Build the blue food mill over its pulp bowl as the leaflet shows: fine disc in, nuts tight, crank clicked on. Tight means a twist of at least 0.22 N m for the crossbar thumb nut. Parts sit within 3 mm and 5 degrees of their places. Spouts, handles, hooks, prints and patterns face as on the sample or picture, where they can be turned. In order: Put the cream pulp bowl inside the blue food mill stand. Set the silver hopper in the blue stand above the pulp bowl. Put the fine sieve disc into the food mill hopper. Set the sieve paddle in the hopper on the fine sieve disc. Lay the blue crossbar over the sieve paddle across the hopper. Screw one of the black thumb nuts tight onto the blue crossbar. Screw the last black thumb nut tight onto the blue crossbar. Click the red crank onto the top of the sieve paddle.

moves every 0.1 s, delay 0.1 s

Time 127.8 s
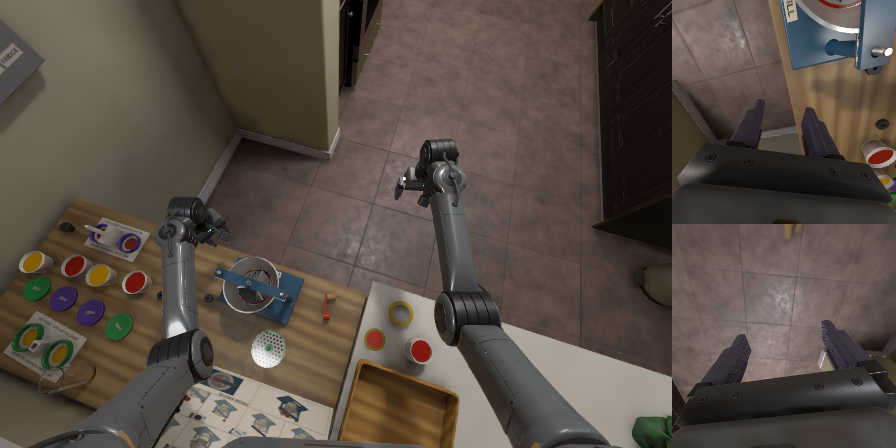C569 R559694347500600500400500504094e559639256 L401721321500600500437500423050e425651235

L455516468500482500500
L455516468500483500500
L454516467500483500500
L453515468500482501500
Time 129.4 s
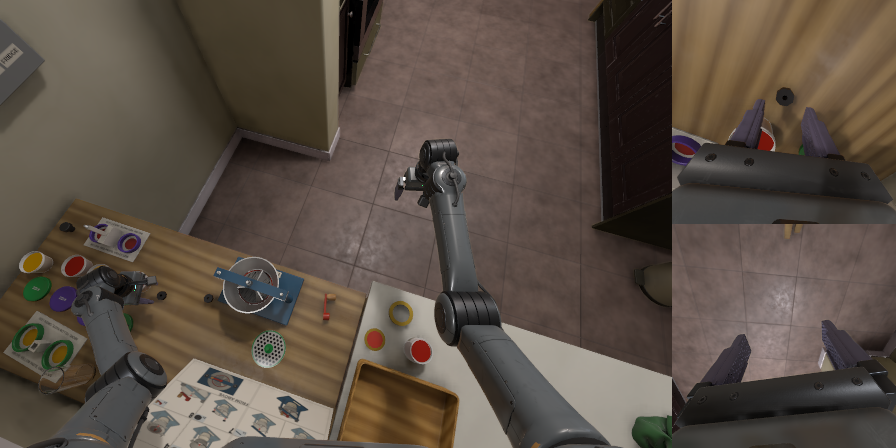C569 R559694347500600500400500504094e560639256 L343741279500600500501500400050e404648226

L500521499
L500527500500499501500
L500528501500499501474
L500524500
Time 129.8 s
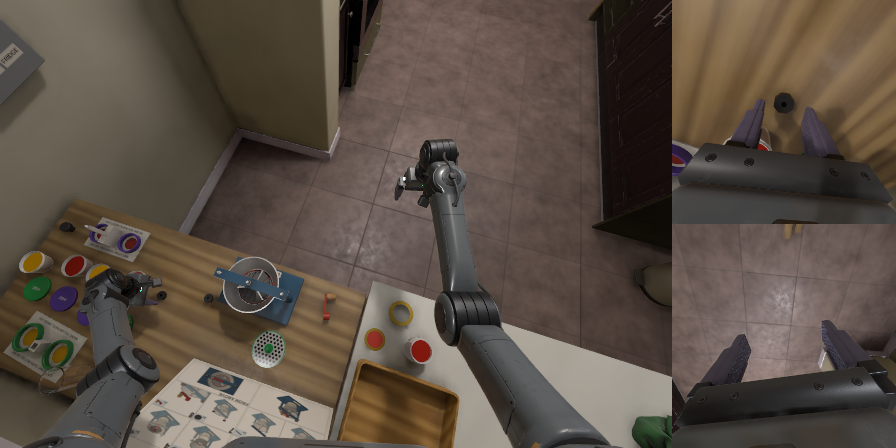C569 R559694347500600500400500504094e560639256 L343749279500600500502500400050e400645230

L499517500
L500509499
hold
hold
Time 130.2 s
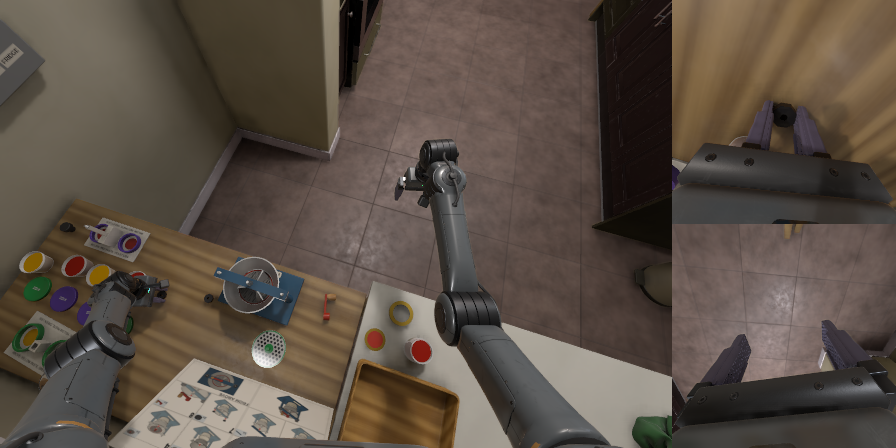C569 R559694347500600500400500504094e560639256 L342757279499600500503500400029e392637240

hold
hold
L503493499500499500500e510516478
L506484500500497499500e516524464
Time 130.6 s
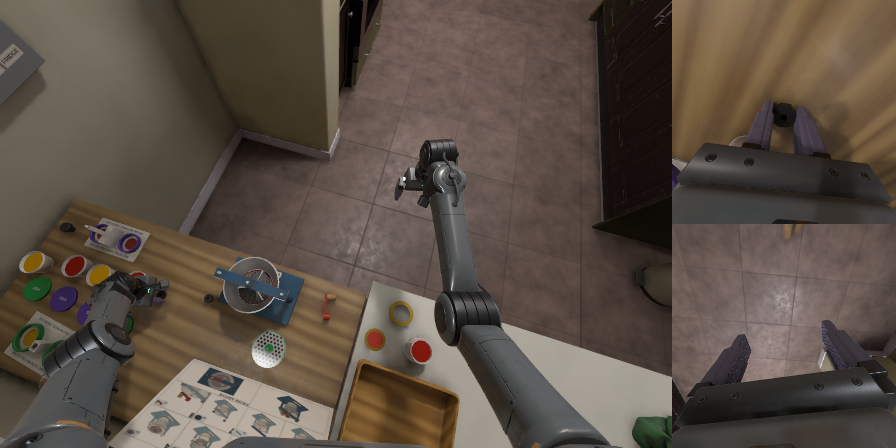C569 R559694347500600500400500504094e560639256 L342756279499600500503500400029e392637240

L509480499500497499500e519521469
L515475503500488500500
L525471504500476500500
L534470503500467500500
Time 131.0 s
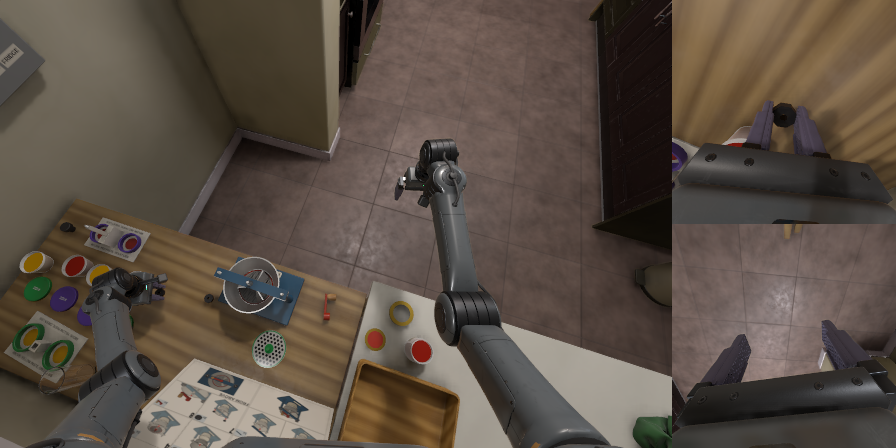C569 R559694347500600500400500504094e560639256 L348746280499600500517500402029e402647226

L540469505500461500500
L545468507500457499500
L549470508499456499500
L549471508499456499500
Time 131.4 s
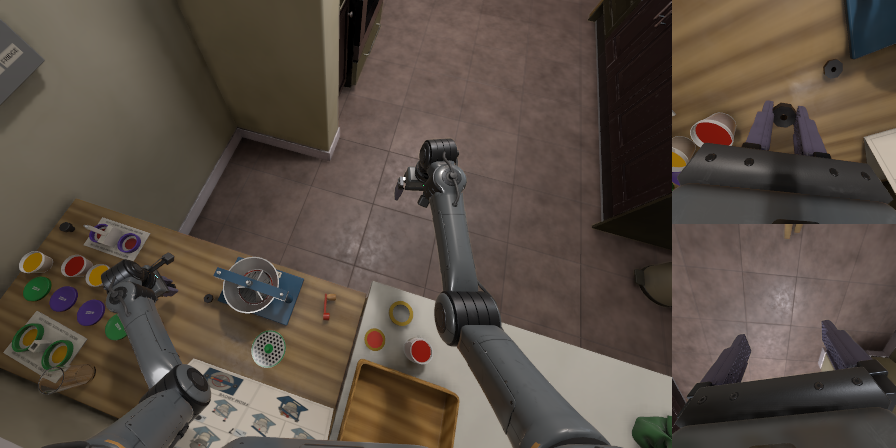C569 R559694347500600500400500504094e560639256 L365732283499600501570501429029e424655220

L549471508500456500500
L550471508500456500500
L551472507499456499500
L549473508499458499500
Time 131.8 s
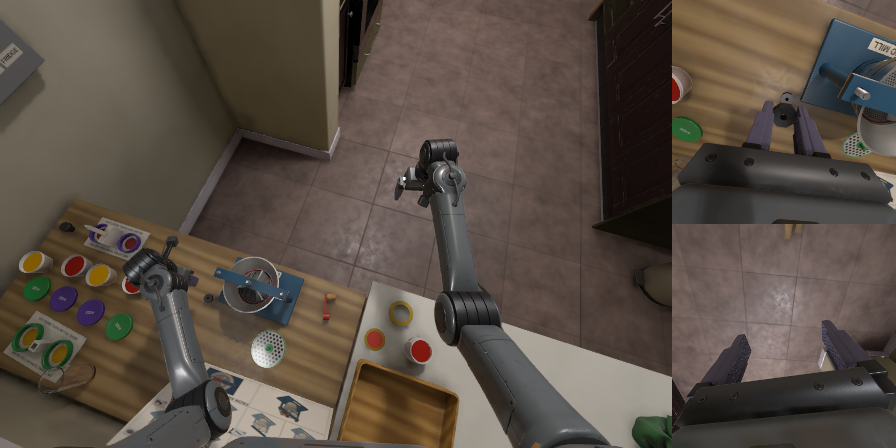C569 R559694347500600500400500504094e560639256 L387720287499600500599501487029e435656213

L544476507500465499500
L536483505500476499500
L525493503500487499500
L514500502
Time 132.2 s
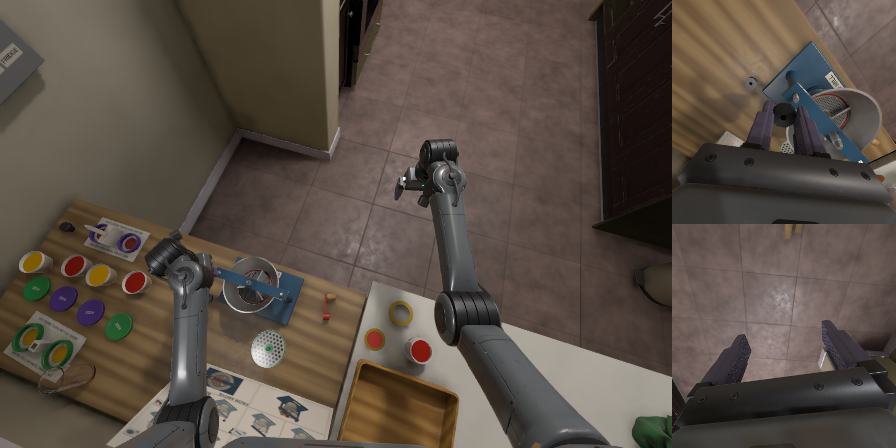C569 R559694347500600500400500504094e560639256 L404711290500600500595500532029e431656207

L506502501
hold
hold
L499504505
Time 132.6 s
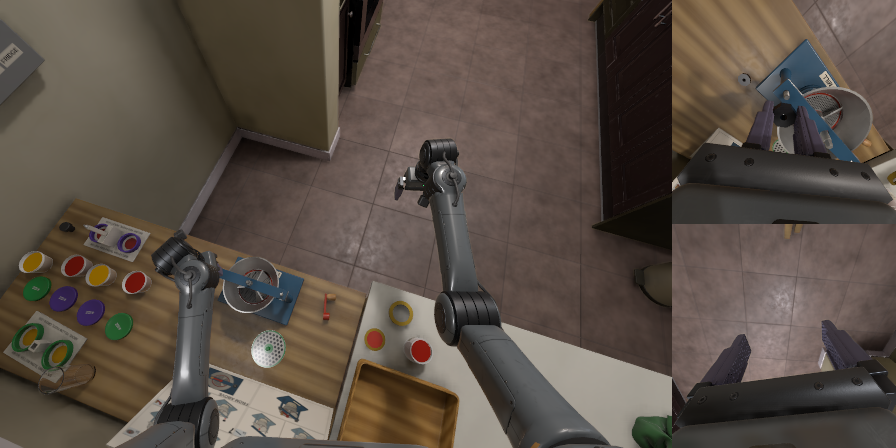C569 R559694347500600500400500504094e560639256 L407711290500600500594500533029e431656207

L499508510
L499509508
L500509503
L500509500
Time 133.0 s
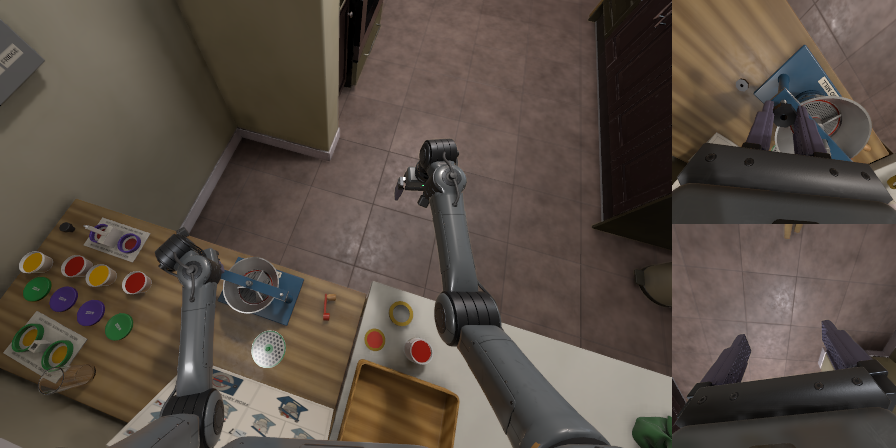C569 R559694347500600500400500504094e560639256 L406715293500600500594500533029e433656211

L500508501
L500508501
L500509500
L500506499
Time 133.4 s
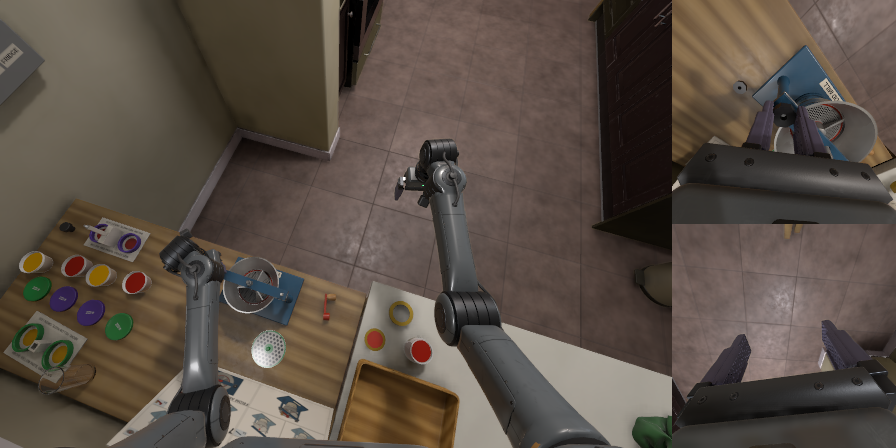C569 R559694347500600500400500504094e560639256 L406719293500600500594500533029e436656212

hold
hold
L500501500500523500500
L500501500500546500500
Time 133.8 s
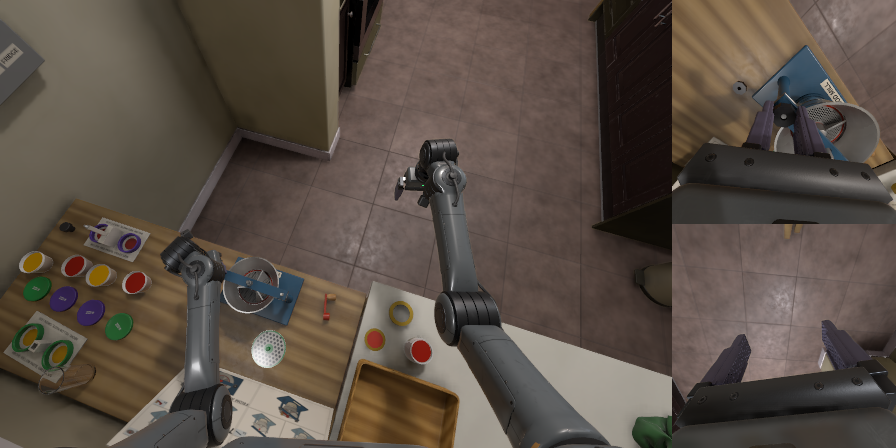C569 R559694347500600500400500504094e560639256 L406719293500600500596500529029e436656212

L500501500500554500500
L500501500500555500500
L500501500500556500500
L499501500500555500500
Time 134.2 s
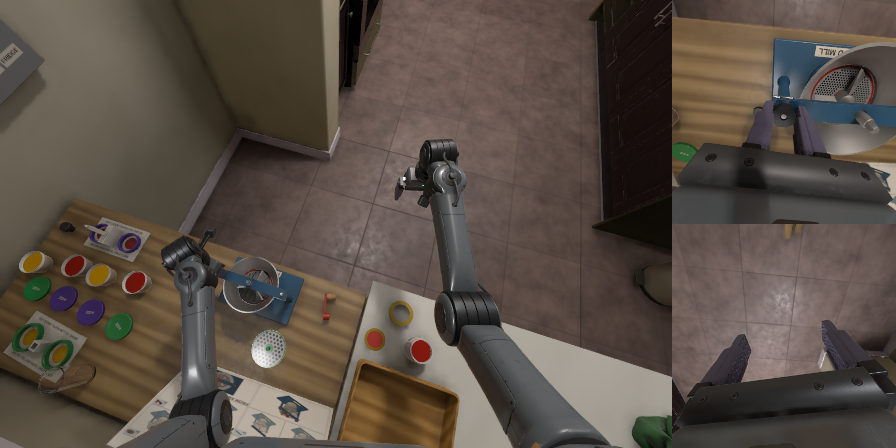C569 R559694347500600500400500504094e560639256 L406719293500600500587500450029e437656210

L499501500500555500500
L499501500500556500500
L499501501500556500500
L499501501500555500500
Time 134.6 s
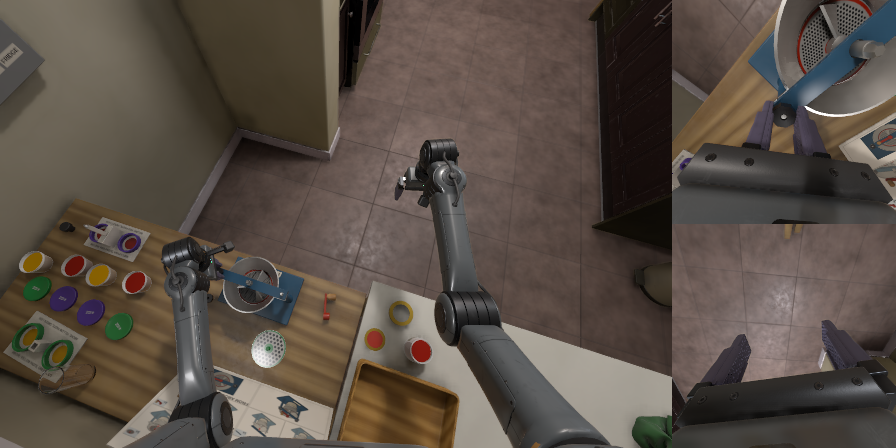C569 R559694347500600500400500504094e560639256 L406719293500600500521500402029e437656208

L499501501500555500500
L499501501500555500500e496500508
L499501502500555500500
L499501502500556500500
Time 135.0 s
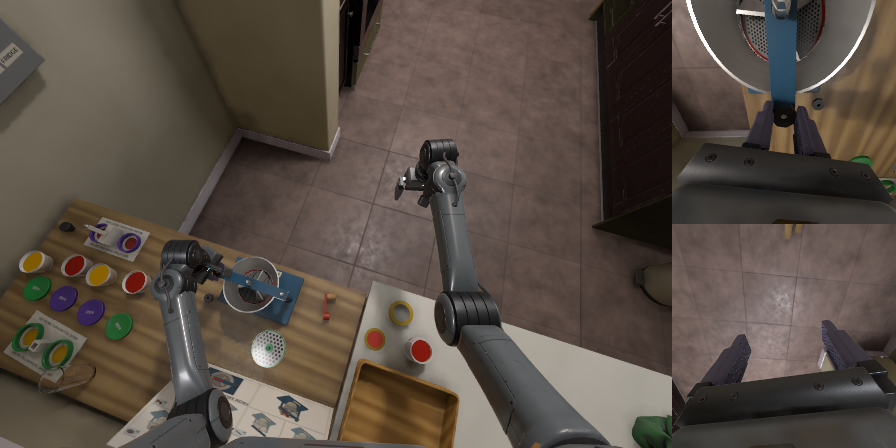C569 R559694347500600500400500504094e560639256 L406719293500600500442500419029e436656210

L499501502500556500500
L499501502500555500500
L500500502500555500500
L500500502500556500500
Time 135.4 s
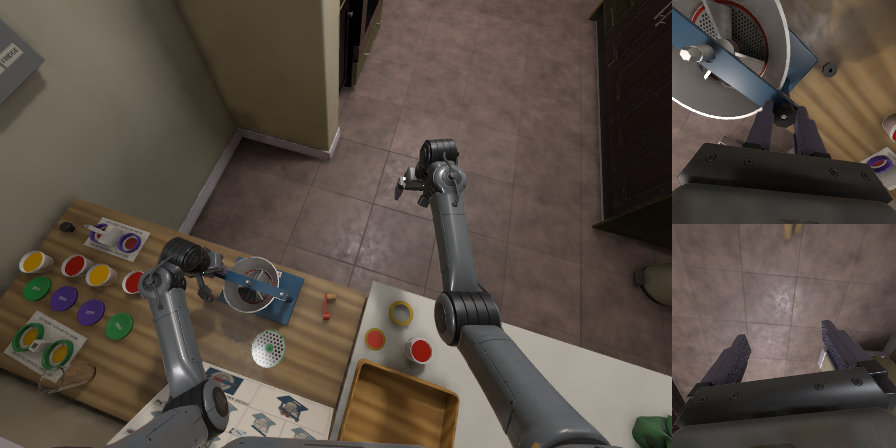C569 R559694347500600500400500504094e560639256 L406719293500600500401500489029e434656213

L500500502500556500500
L500500502500555500500e492499507
L501500502500555500500e496499504
L501500502500556500500e498499502
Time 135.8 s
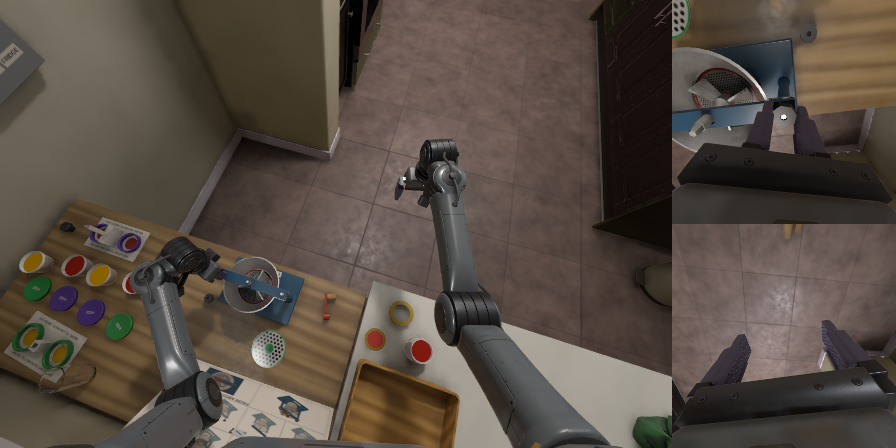C569 R559694347500600500400500504094e560639256 L406719293500600500426500567029e430656217

L501500502500556500500e499499501
L501500502500555500500e500500500
L501500502500555500500e501500500
L501500501500555500500e501500500
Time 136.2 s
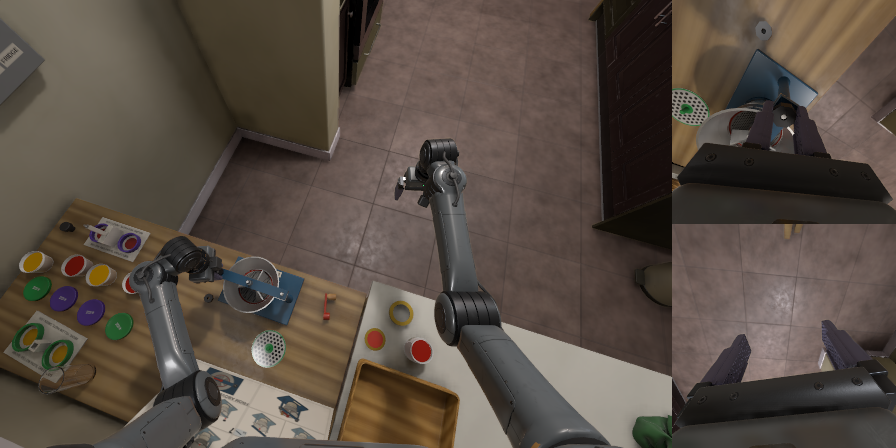C569 R559694347500600500400500504094e560639256 L406719293500600500500500600029e430656217

L501500501500555500500e501499500
L501500501500556500500e500499501
L501500501500556500500e499499502
L501500500500551500512e500499502
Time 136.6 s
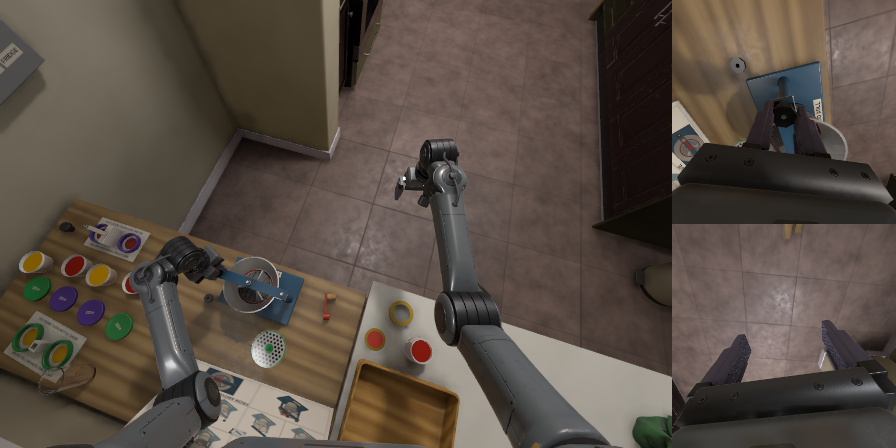C569 R559693347500600500400500504094e560639256 L406719293500600500575500566029e430656217

L501500500500531500500
L501500500500511500500
hold
hold
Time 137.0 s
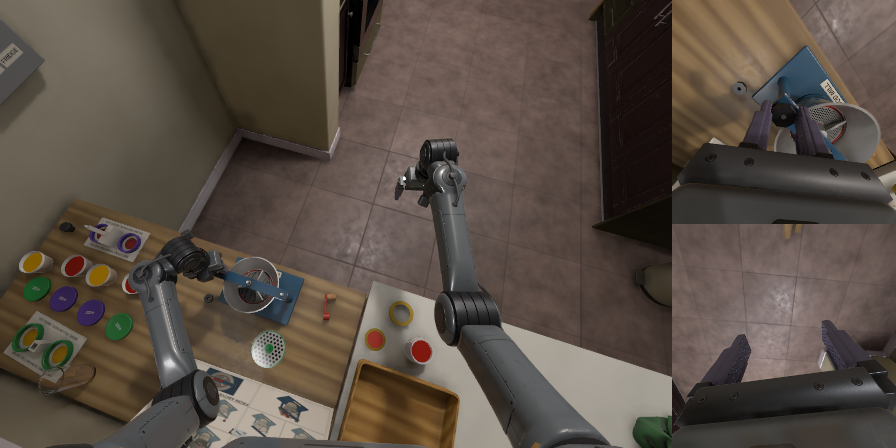C569 R559693347500600500400500504094e560639256 L406719293500600500594500533040e429656217

hold
L499500500500496500500
L500500500500477500500
L500500500500456500500
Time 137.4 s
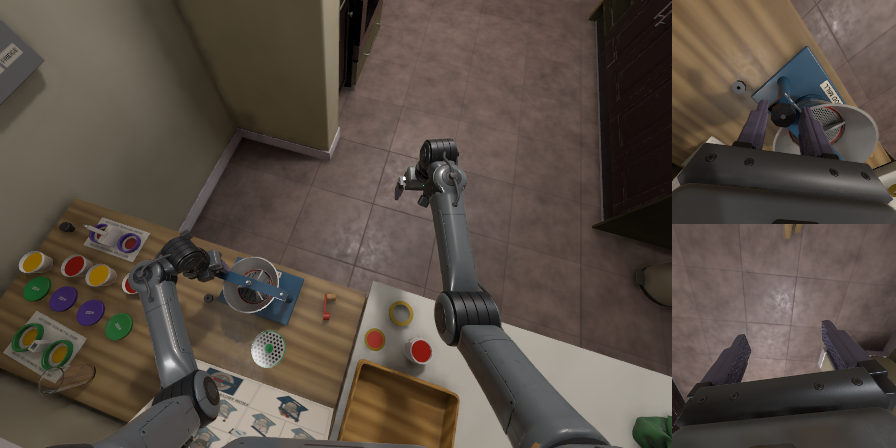C569 R559693347500600500400500504094e560639256 L406719293500600500592500540041e429656217

L500500499500447500500
L499500500500445500500
L500500500500446500500
L500500500500446500500
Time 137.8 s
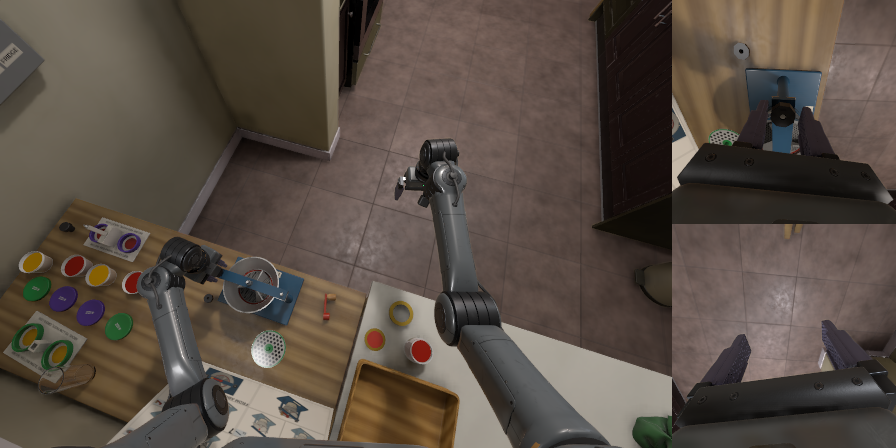C569 R559693347500600500400500504094e560639256 L406719293500600500535500594041e434656214

L500500500500446500500
L500500500500446500500
L500500500500446501500
L500500500500446501500
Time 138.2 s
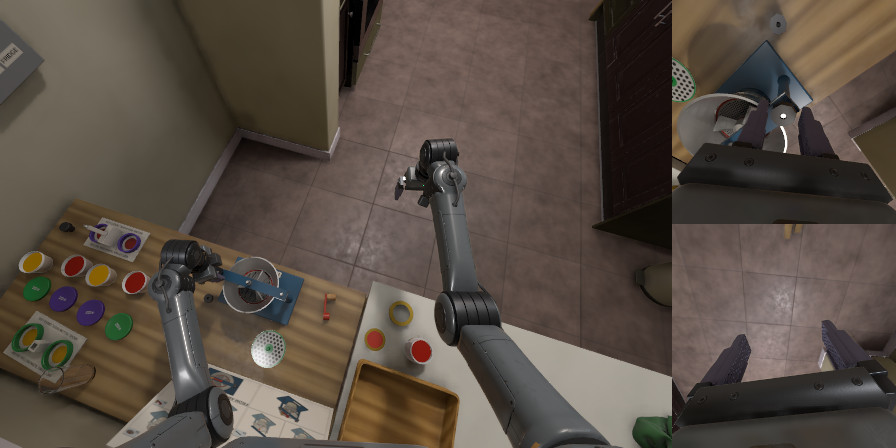C569 R559693347500600500400500504094e560639256 L406719293500600500454500589041e437656210

L500500500500446500500
L500500500500446500500
L500500500500446500500
L499500500500446500500
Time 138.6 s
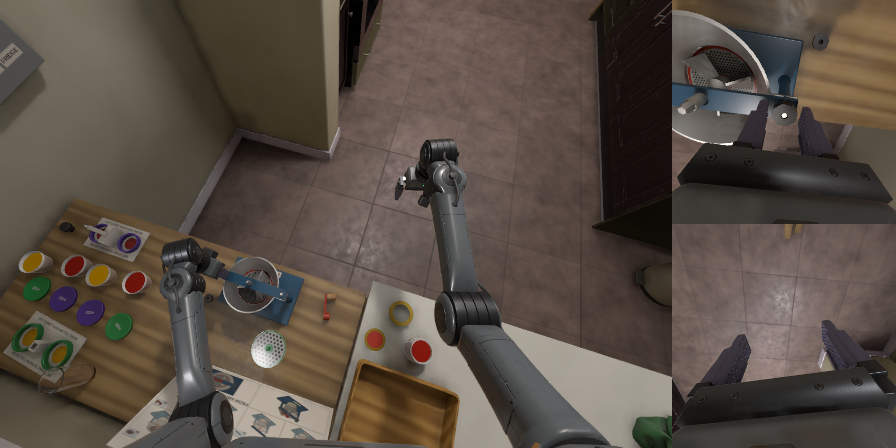C569 R559693347500600500400500504094e560639256 L406719293500600500403500525041e437656208

L500500500500446500500
L500499501500445500500
L500499501500445500500
L500500500499446500500
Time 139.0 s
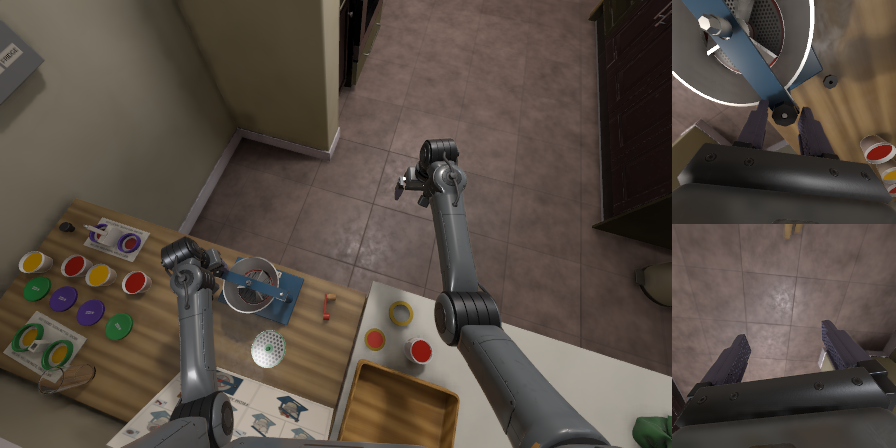C569 R559693347500600500400500504094e560639256 L406719293500600500417501444041e437656209

L500501499499446500500
L500500500500446500500e498499511
L500500500500446501500
L500500500500446501500
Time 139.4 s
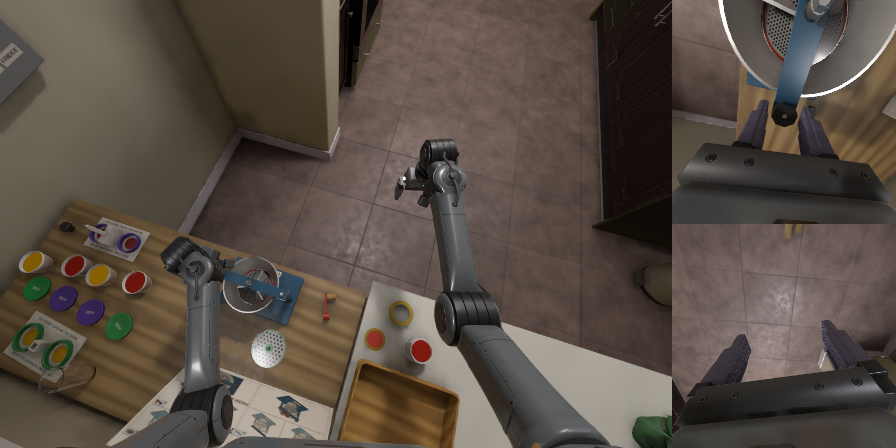C569 R559693347500600500400500504094e560639256 L406719293500600500486500401041e437656212

L499500500500446500500
L500500500500446500500
L500500500500446500500e500498512
L500500500499446500500e499499505
